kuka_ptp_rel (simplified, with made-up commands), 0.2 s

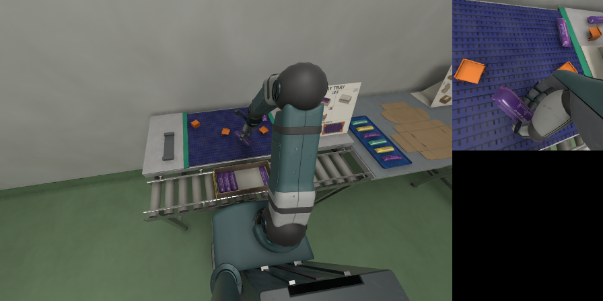R joints 4 31 113 24 43, 545 1 932, -23 43 -87, 66 -60 -46, 29, tips 15 24 124, 21 68 125, 4 69 125. Torso joints 670. Base. Head -7 56. Camera 11 164 1610, 56 -7 -83, -12 -99 0

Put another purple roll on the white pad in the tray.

PTP_REL {A1 -0.49, A2 -4.75, A3 7.99, A4 1.41, A5 9.29}
GRIP(14.5)
